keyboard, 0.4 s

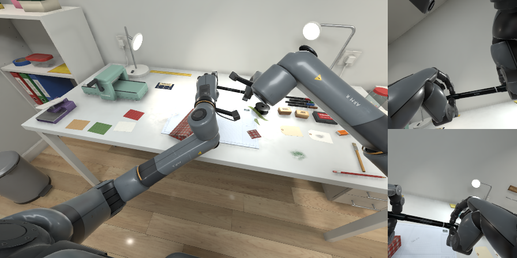R 197 320 504, -14 88 46, 54 -32 78, 0, tips 17 34 107, 25 54 109, 6 45 63, -14 43 57. L 77 305 528, 28 52 81, 16 81 -57, 0, tips 17 -34 107, 25 -55 109, 6 -45 63, -14 -42 56. Camera 524, 0 71 70, 100 0 0

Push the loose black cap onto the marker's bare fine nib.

R> thumb 0 -2 2 index 0 1 1 L> z7 thumb -1 6 1 index 1 -7 1 middle 0 1 1
